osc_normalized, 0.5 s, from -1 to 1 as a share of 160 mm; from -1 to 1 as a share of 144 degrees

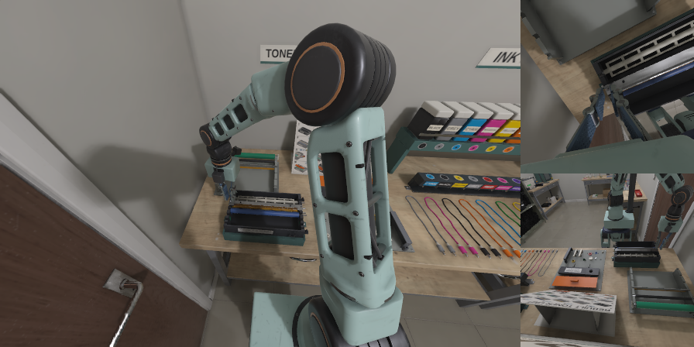R 410 295 1023, 0 -1 -100, -18 -98 1, 16. Base. Camera 2 141 1562, 71 6 -70, 8 -100 0

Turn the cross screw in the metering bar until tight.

[0.001, 0.000, -0.112, -0.002, 0.002, 0.227, 0.77, 0.000, 0.000, 0.000]
